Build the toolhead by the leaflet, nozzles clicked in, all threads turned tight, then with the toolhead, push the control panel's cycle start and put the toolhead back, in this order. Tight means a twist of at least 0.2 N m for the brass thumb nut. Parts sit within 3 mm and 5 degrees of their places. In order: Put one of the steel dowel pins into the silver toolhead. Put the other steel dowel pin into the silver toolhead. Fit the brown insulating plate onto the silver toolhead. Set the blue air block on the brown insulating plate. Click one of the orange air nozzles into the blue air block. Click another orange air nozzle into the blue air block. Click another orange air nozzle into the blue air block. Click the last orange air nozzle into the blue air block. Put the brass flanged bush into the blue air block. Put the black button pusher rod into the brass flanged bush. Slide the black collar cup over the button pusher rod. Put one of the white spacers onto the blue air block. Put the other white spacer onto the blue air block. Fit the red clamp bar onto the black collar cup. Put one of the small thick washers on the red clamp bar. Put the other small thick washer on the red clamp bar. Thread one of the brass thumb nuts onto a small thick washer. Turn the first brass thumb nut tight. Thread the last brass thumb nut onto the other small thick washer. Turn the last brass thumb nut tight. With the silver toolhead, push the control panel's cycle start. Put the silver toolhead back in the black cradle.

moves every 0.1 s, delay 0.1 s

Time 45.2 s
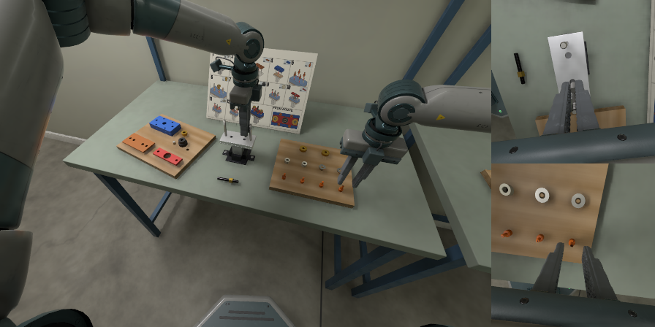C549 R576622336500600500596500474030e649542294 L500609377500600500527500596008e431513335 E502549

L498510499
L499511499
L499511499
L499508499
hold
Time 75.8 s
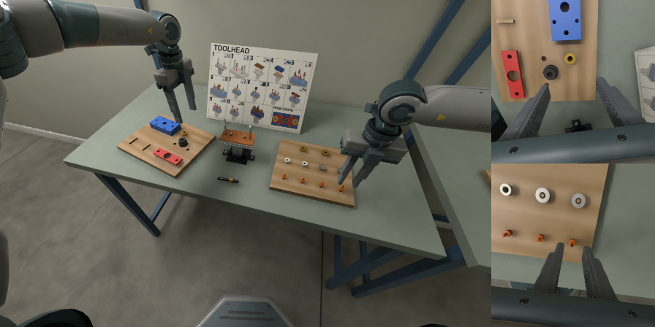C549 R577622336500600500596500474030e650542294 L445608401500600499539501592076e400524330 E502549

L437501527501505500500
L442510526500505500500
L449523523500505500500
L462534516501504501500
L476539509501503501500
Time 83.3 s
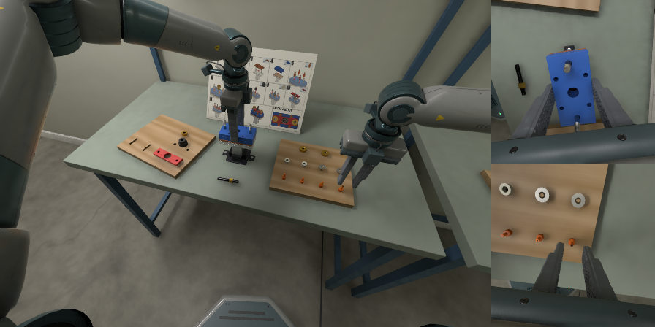C549 R577623337500600500596500474030e649543294 L494612379500600500526500597058e425517336 E502549

hold
L499499498
L499496498
L498485499
L494473501
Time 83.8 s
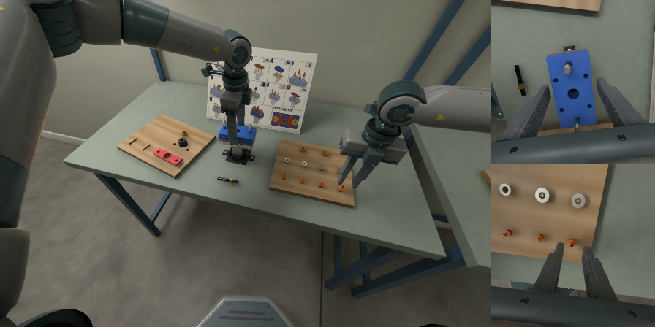C549 R577622336500600500596500474030e649543294 L494613379500600500526500597076e425517336 E502549

L478472509
L461479516
L446489523
L439495526e467508495
L437498527e469509495
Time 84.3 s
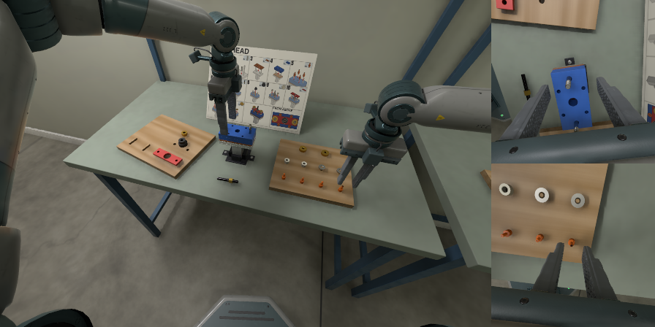C549 R576622336500600500596500474030e649543294 L486605382500600500526500597076e417514333 E502549

L437499527e472510495
L437499527e473512495
R499500499 L437500527e476513496
R498509500 L437505527
R498519501501500499500 L440513526
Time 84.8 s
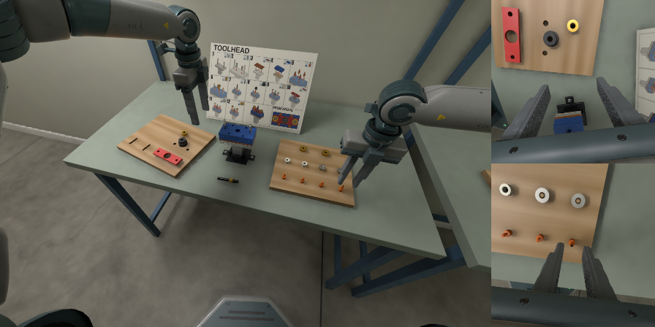C549 R577622336500600500596500474030e649542294 L459604394501600500526500597076e405518330 E502549

R498525501 L449528521500500501500
R499524501 L461540516
R500520500 L475544510
R500515500 L487540505
R500509499 L495527501
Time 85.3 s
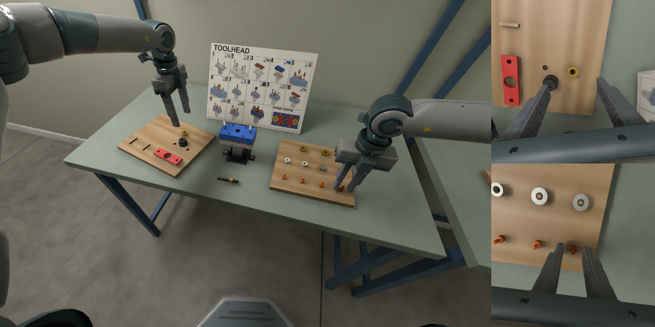C549 R576631337501600500597500474030e649547296 L440615402500600499526501597076e399527330 E502549

R500504499
hold
hold
hold
hold
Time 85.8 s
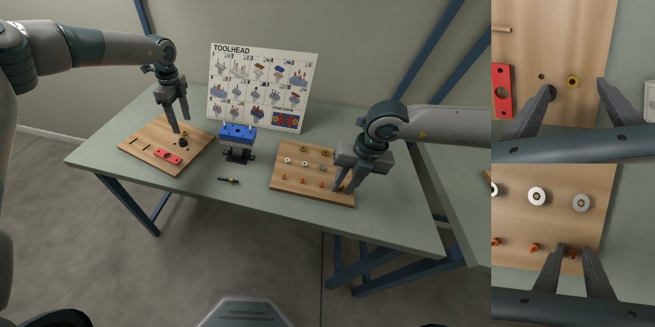C549 R576633337500600501596500474030e649548296 L439622403500600500526500597076e398531331 E502549

hold
L500499499
hold
hold
R499499499500500500470 L500499499
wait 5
R500493499
R500483499
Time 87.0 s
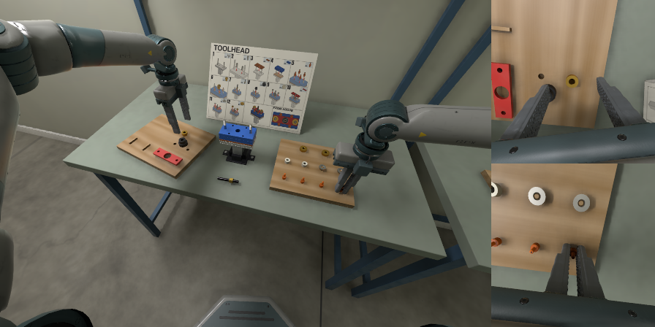C549 R576633337500600500596500474011e649548296 L439622403500600500526500597076e398531331 E502549

R500469499e499484499
R499454499e499477498
R497443500e497472499
R496435501e495469500
R492432503
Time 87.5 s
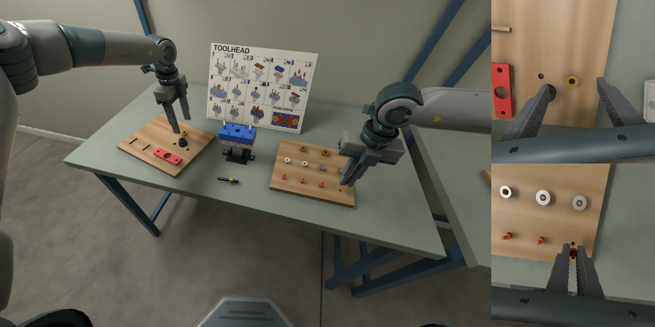C549 R576623337500600501596500474011e649542295 L439622403500600500526500597076e398531331 E502549

R489430505
R483432508
R478434511e477464517
R471438515
R464442519
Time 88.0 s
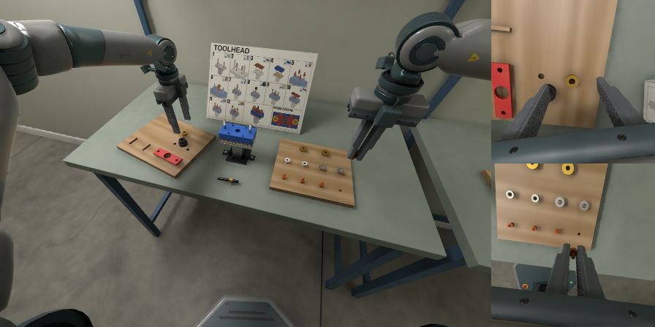C549 R571594340500600501596500474011e645529297 L439622403500600500526500597076e398531331 E502549

R457449522
R451456525
R447465528e448475536
R443473531e444479537
R441481532e442483536
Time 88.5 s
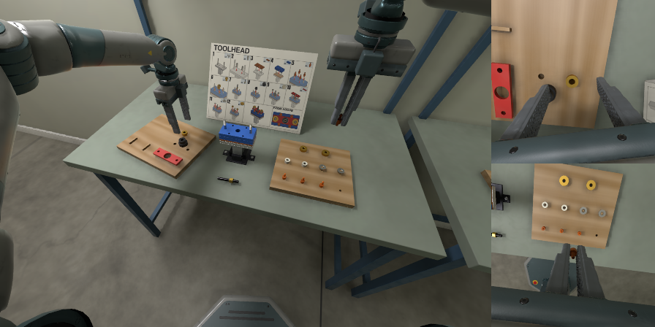C549 R555574349501600500596499474011e629516309 L439622403500600500526500597076e399531331 E502549

R439487533e440489535
R439493533e438494534
R439497534e436498532
R439499534e435500529
R438500534e433502526
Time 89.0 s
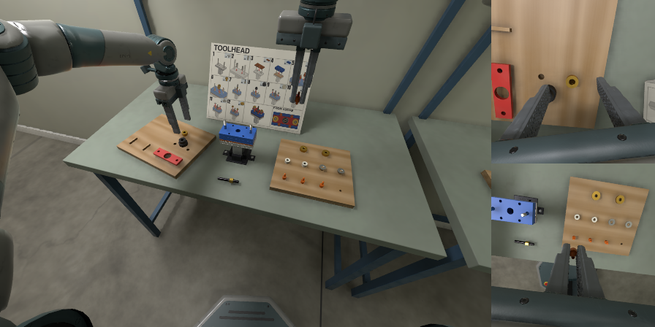C549 R531569362501600499596499474011e604510322 L439622403500600500526500597076e399531331 E502549

R439503534501500501500e432505524
R439507534
R443515532
R449523529
R458530524
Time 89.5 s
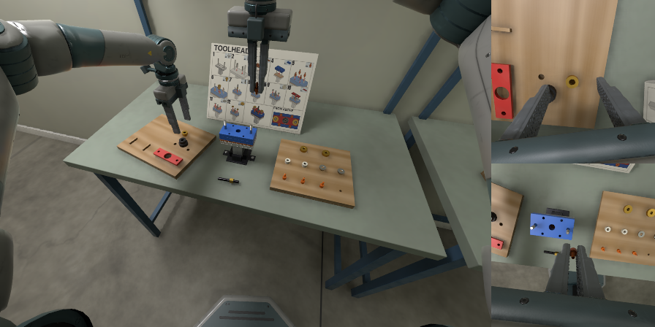C549 R506571376500600499597499474011e577512331 L439623403500600500526500597076e399531331 E502549

R469535518
R478538513
R485540509
R490541506
R493542503
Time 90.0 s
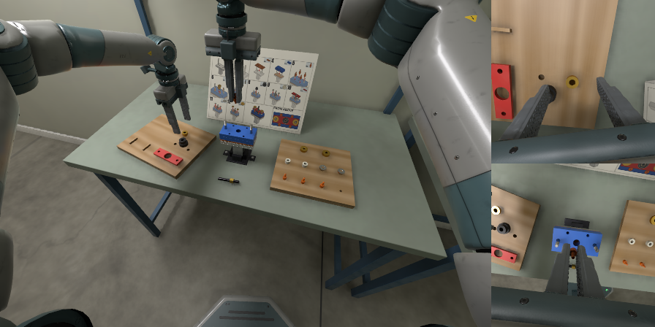C549 R493583383500600500596499474011e563521335 L440623403500600500526500597076e399531331 E502549

R497541501
R499539500
R500531499
R501518499
hold
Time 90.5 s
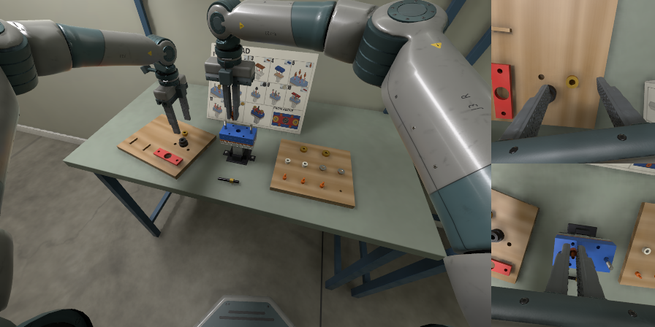C549 R490601385500600500596500474011e562530338 L440623403500600500526500597076e399531331 E502549

hold
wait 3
R502499499
R503499498
hold
hold
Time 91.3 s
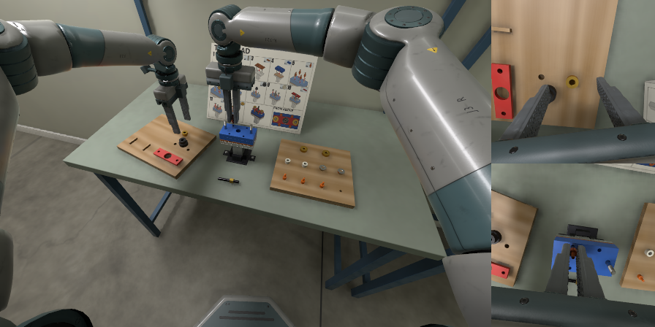C549 R490603385500600500596500474011e562531338 L439623403500600500526500597076e399531331 E502549

R502499499
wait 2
R500502499
R499504499500499500500
R499506499
R500506499
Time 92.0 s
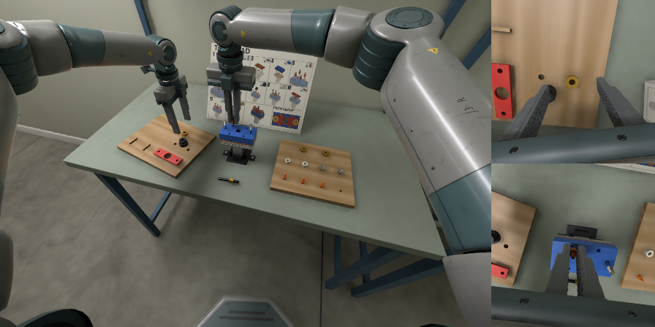C549 R491603385500600500597500474011e562532338 L439623403500600500526500597076e399531331 E502549

R501506499
R501506499e495503501
hold
hold
hold
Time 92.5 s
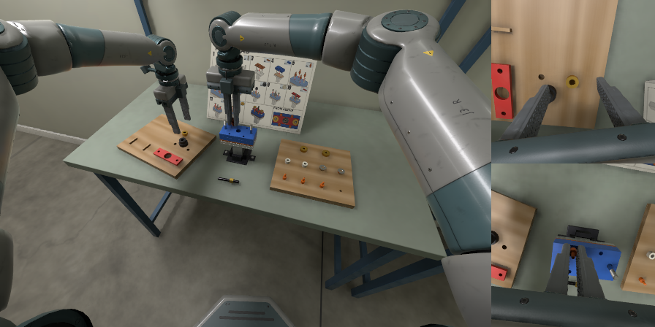C549 R490606385500600500597500475011e562532338 L439623403500600500526500597076e399531331 E502549

hold
R501504499
R501506499
R501509499
R501510498
hold
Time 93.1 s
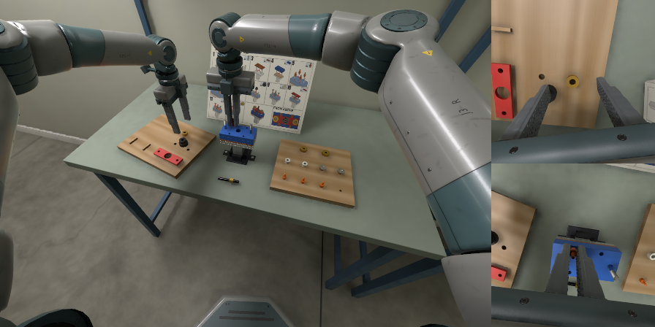C549 R490606386500600500597500475011e561533339 L439622403500600500526500597076e399531331 E502549

hold
R501501499
R501497498
hold
R501496499
hold
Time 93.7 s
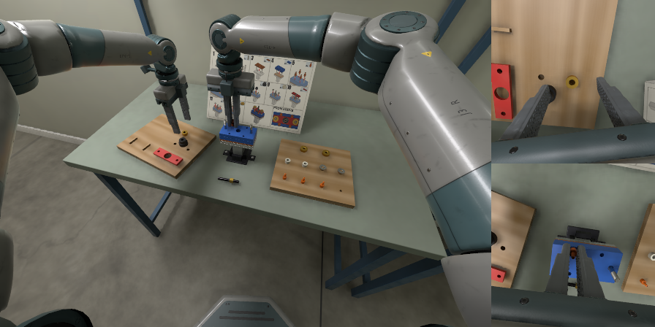C549 R490607385500600500597500475011e561533338 L440623403500600500526500597076e399531331 E502549

hold
hold
hold
R501499499500500500519
hold
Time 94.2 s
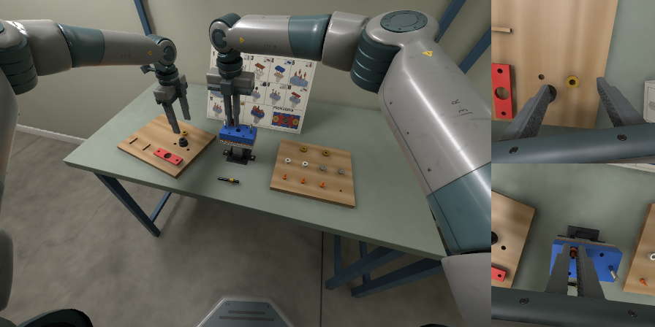C549 R490607385500600500597500475011e562533338 L439622403500600500526500597076e399531331 E502549

hold
R501499498
R501491498
R501477498
R509467494
R522465486
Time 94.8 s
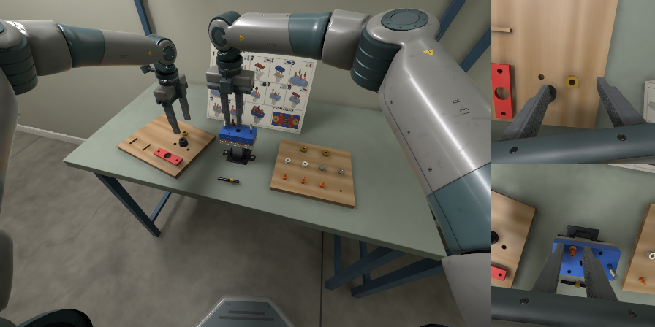C549 R490605385500600500597500475030e561532338 L439623403500600500526500597076e399531331 E502549

R537474476
R549484469
R556493465
R559497463e565492485
R559499462
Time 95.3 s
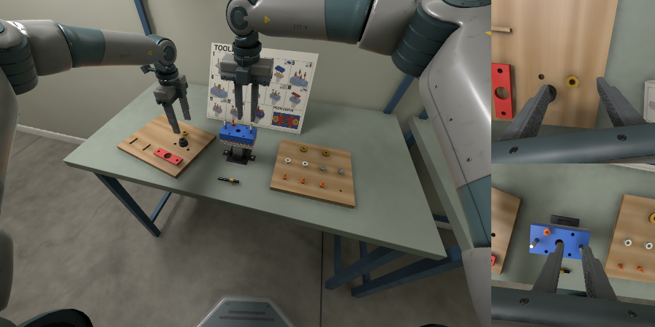C549 R504595377500600501597500475030e579525335 L440622403500600500526500597076e399531331 E502549

R559500461
R559500460
R560500461
R560500461
R560500461e557504469
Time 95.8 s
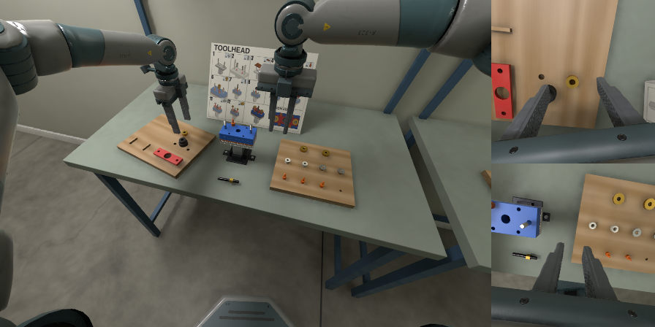C549 R527595362500600501597500475030e605522327 L439622403500600500526500597076e399531331 E502549

R559503462e556505466
R558508462e554508464
R554518464e551515465
R549530467e544522469
R540543473e535528476
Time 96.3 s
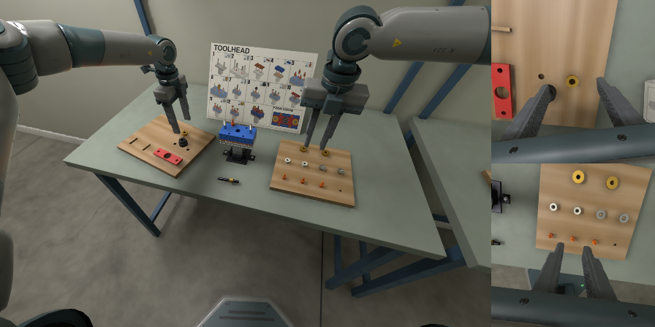C549 R550597348500600501597501475030e628525313 L439622403500600500526500597076e399531331 E502549

R529554480e525532485
R518555487e514531494
R509550492e507528500
R504537496e503520502
R501521498
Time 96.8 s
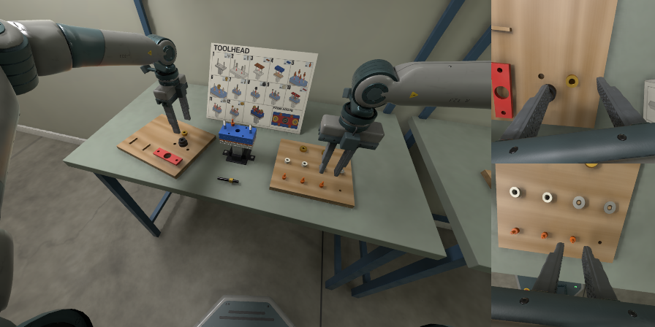C549 R562617341500600500597500475030e639536306 L439622403500600500526500597076e398531331 E502549

hold
hold
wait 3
R499499499
R498499499
hold
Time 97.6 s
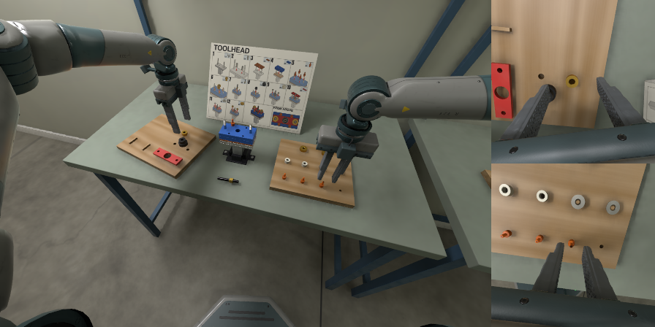C549 R563622341500600500597500475030e639539307 L439622403500600500526500597076e398531331 E502549

hold
hold
hold
R499509500
R499519500
R499525500500501500500
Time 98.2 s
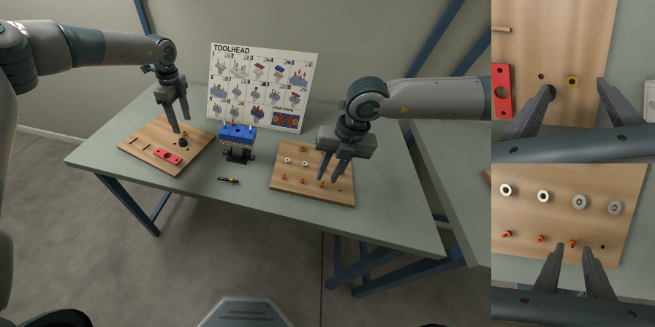C549 R562623341500600500597500475030e638539307 L439622403500600500526500597076e399531331 E502549

R499524500
R499520500
R499515499
R500509499
R500504499
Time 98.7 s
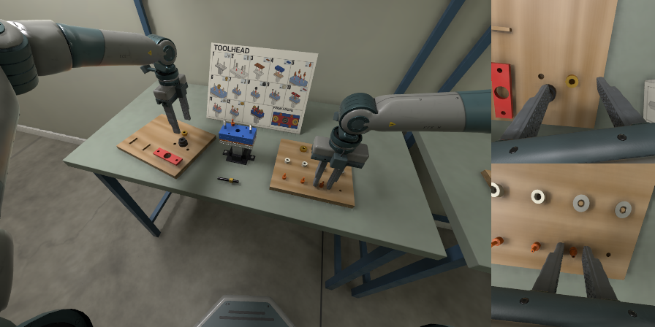C549 R562632341500600500596500474030e638544309 L439622403500600500526500597076e398531331 E502549

hold
hold
hold
R500499499500500500470
hold
hold
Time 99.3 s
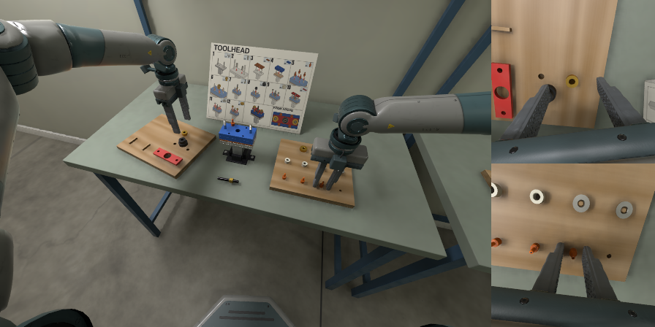C549 R562633341500600500597500474029e638545309 L439622403500600500526500597076e399531331 E502549

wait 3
R499498499
R499488499
R499475499
R499458500e500477497
R497445501e498469497
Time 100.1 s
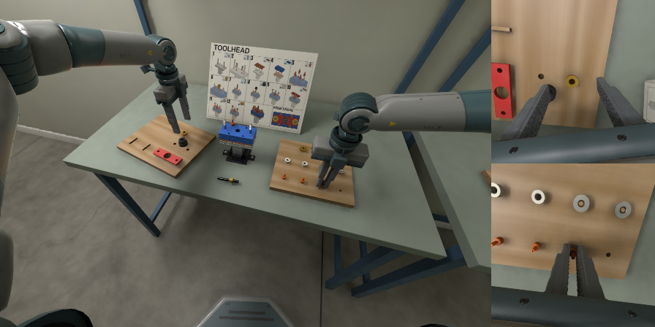C549 R562630341500600500597500474011e638544308 L439622403500600500526500597076e398531331 E502549

R490436505e493465501
R483433510e485464507
R472437518e473466517
R462445525e461469526
R452458531e452476533
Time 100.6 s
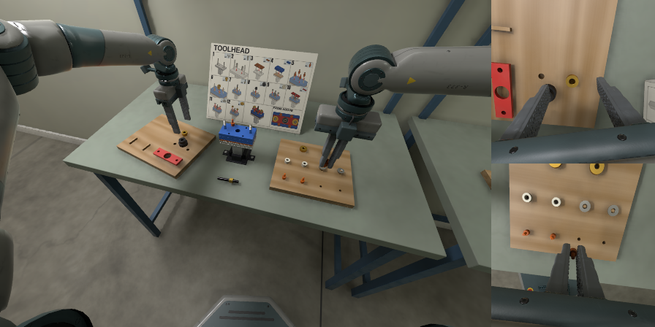C549 R559609343500600500596500474011e634530309 L439622403500600500526500597076e398531331 E502549

R446470536e446482536
R442482539e440490538
R440491540e437495537
R439496541
R439498541
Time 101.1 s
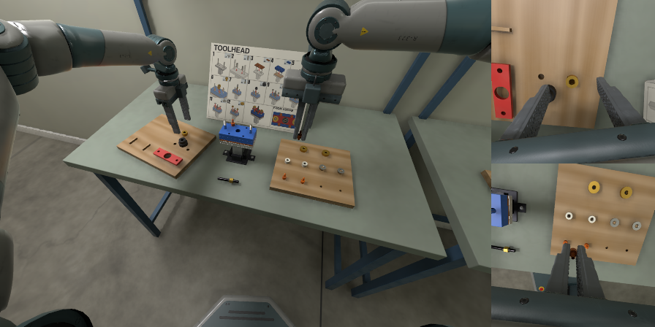C549 R537595358501600499597499474011e613523322 L439622403500600500526500597076e399531331 E502549

R439499541
R439501541
R442504540
R447508536
R462517526
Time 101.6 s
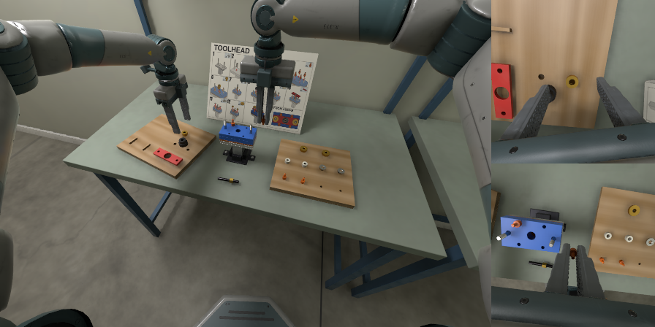C549 R512595375500600498597499474011e586524334 L439622403500600500526500597076e399531331 E502549

R477524516e471516508
R491521507
R498513503
hold
hold
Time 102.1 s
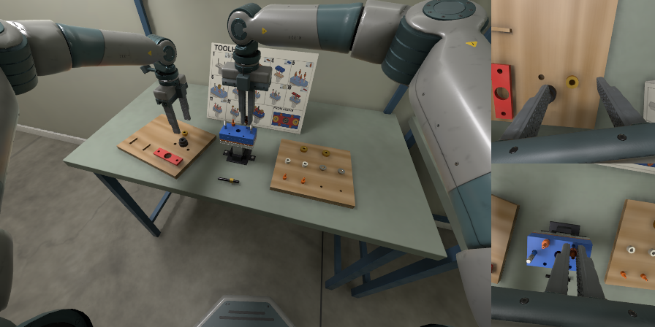C549 R502602382500600500596500474011e574529337 L439623403500600500526500597076e399531331 E502549

hold
hold
hold
R502499498
R503499498
hold
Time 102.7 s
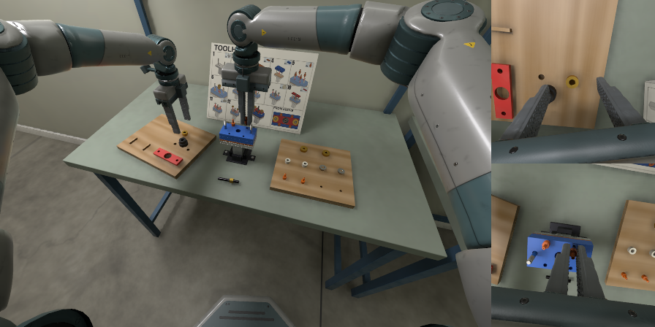C549 R501602382500600500597500474011e573529337 L439623403500600500526500597076e399531331 E502549

hold
hold
hold
R501502499500499500500
R501505499
R501508498
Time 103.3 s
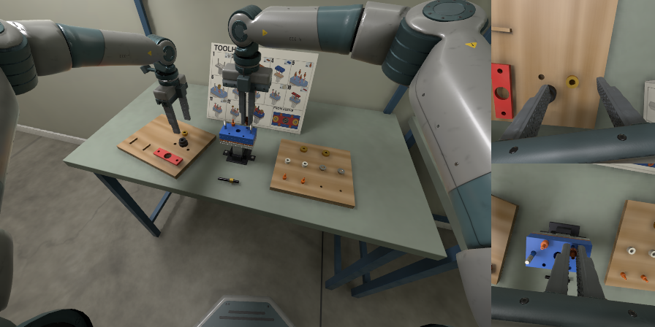C549 R502602382500600500597500474011e574529337 L439623403500600500526500597076e399531331 E502549

R501508498
R501508498
R501507499
R501505499
hold
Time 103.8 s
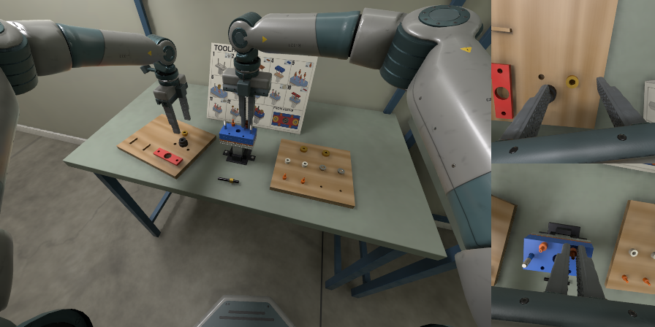C549 R502606382500600500597500475011e574531337 L439622403500600500526500597076e399531331 E502549

hold
R501505499
R501507499
R501509499
R501511499
hold
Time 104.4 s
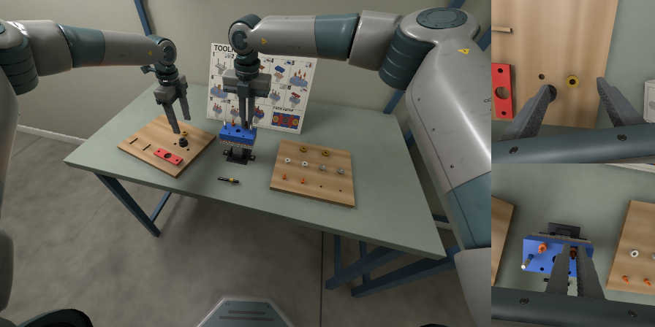C549 R502606382500600500597500475011e574532338 L439622403500600500526500597076e399531331 E502549

hold
R501502499
R501498499
hold
hold
R501497498501500500500
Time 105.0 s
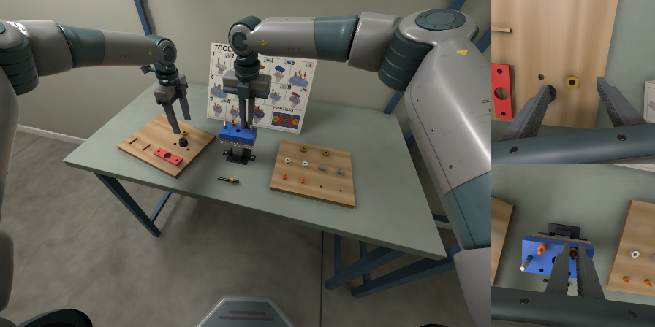C549 R502607382500600499597500475011e574532337 L439623403500600500526500597076e399531331 E502549

hold
hold
R501498499
hold
R501499499500500500519
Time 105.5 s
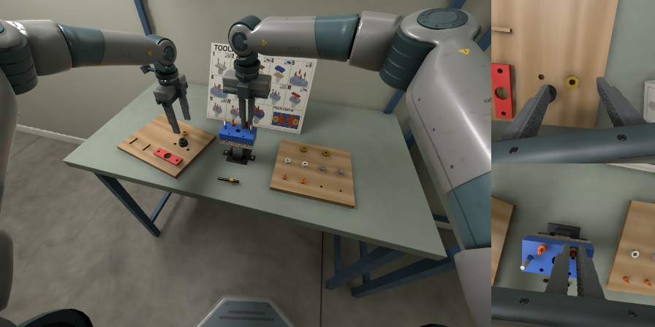C549 R502607382500600500597500475011e574532337 L439622403500600500526500597076e399531331 E502549

hold
hold
hold
R501497499
R501485499
R503472497
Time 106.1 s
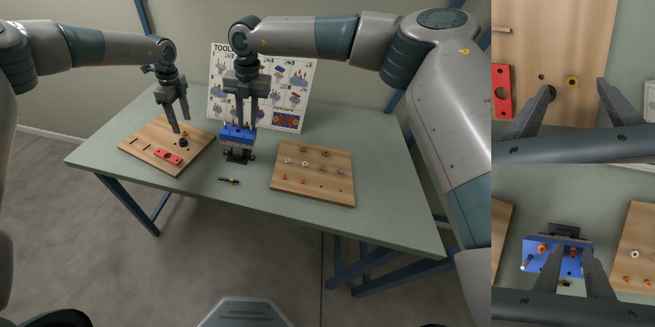C549 R502607382500600500597500475030e574532337 L439622403500600500526500597076e399531331 E502549

R512465489
R524468479
R537479469
R546489462e554488484
R551496458
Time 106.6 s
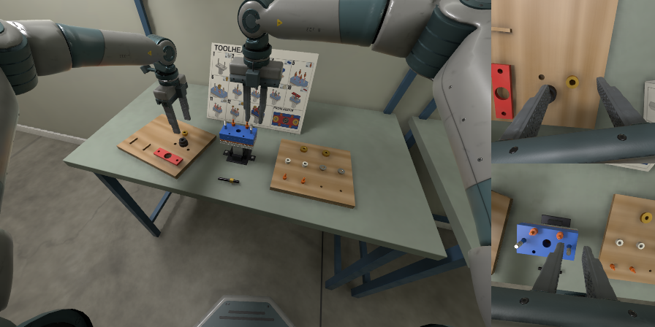C549 R508596377500600501597500475030e582525335 L440623403500600500526500597076e399531331 E502549

R552498456
R552500455
R552501456
R551506456
R550513458
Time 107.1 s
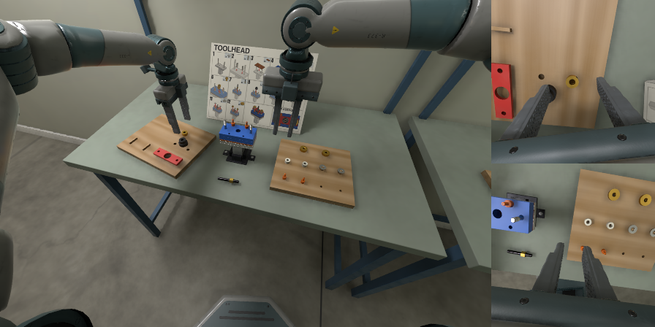C549 R530595359500600501597500475030e606522326 L439622403500600500526500597076e399531331 E502549

R546526461e546515476
R540538466e539521480
R530549474e528528488
R520554481e520531494
R511551488499500500500e510530500
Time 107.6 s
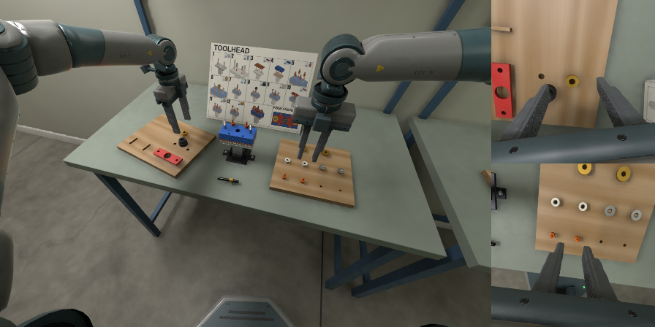C549 R546608346500600501597500475030e624528317 L439622403500600500526500597076e398531331 E502549

R505543493e503525503
R501528497
hold
R500504499
hold
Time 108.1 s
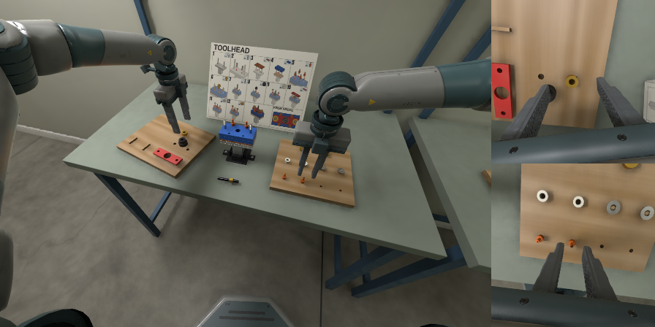C549 R548622344500600500597500475030e627537317 L439622403500600500526500597076e399531331 E502549

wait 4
R499499499
hold
hold
R498509500
R497519501
R498525500500501500500
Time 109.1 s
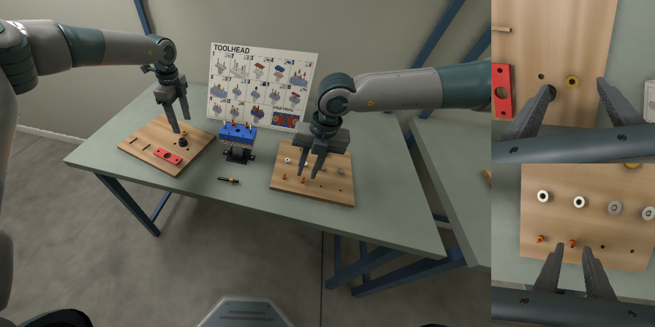C549 R548623345500600500597500475030e626537317 L439622403500600500526500597076e399531331 E502549

R499524500
R500519499
R500515499
R500509499
hold
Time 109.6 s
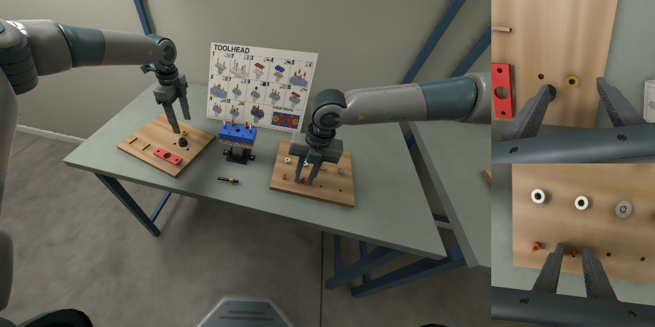C549 R547632345500600500596500474030e625543319 L439622403500600500526500597076e399531331 E502549

hold
hold
hold
R500499499500500500470
hold
hold
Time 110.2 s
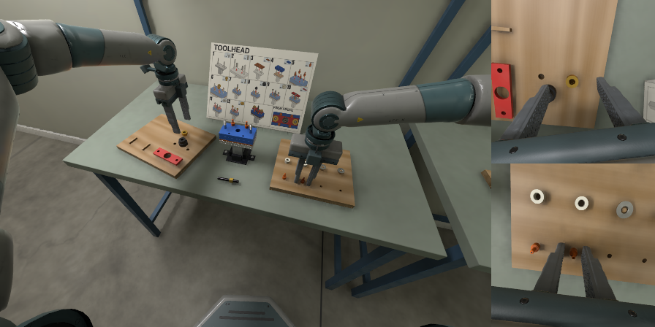C549 R547633345500600500596500474013e625544319 L439622403500600500526500597076e399531331 E502549

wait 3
R500494499
R500483499
R500469499e499481498
R500455499
R499443499
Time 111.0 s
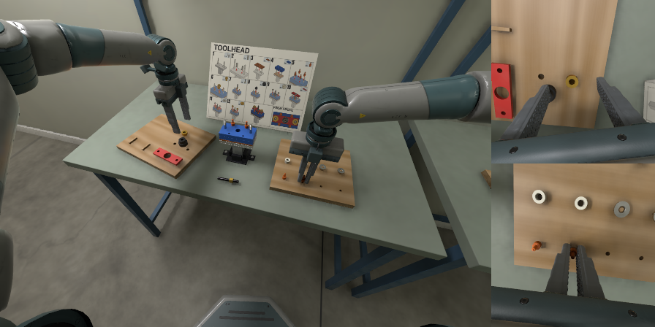C549 R547630345500600500596500474011e626541319 L439622403500600500526500597076e399531331 E502549

R500436499
R499432499e499464492
R498430500e497463492
R494430502e491462495
R489430504e486464498
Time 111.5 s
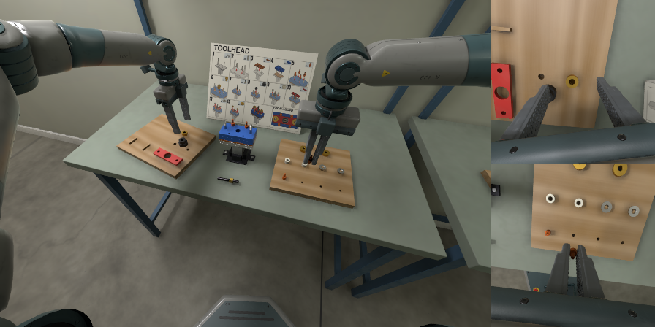C549 R547605345500600500596500474011e626528315 L439622403500600500526500597076e399531331 E502549

R481433508e478465503
R473437512e470468508
R464445517e460471514
R455454521e451475519
R448466525e444481523
